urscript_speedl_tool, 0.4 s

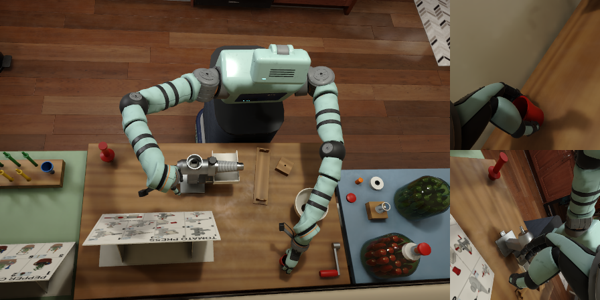R -17 1151 345, 36 88 -32, -5 36 93, 39, tips 12 13 104, 18 65 106, 3 65 106. L 400 1389 133, -1 100 0, 20 0 98, 28, tips 12 -17 104, 19 -59 105, 3 -58 105. Base. Camera 2173, 11 92 38, 99 -12 0

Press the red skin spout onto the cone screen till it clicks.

speedl(in_tool([0.000, 0.000, 0.000, 0.00, 0.00, 0.00]), a=5) # right
rq_move(131) # right
set_thumb([0.000, 0.000, 0.000]) # right
set_index([0.000, 0.000, 0.000]) # right
set_middle([0.000, 0.000, 0.000]) # right
speedl(in_tool([-0.001, 0.000, -0.025, 0.00, 0.03, 0.00]), a=5) # left
rq_move(213) # left
set_thumb([0.002, 0.002, 0.001]) # left
set_index([0.000, -0.003, 0.000]) # left
set_middle([0.000, 0.000, 0.000]) # left
set_base([0.000, 0.000, 0.000])
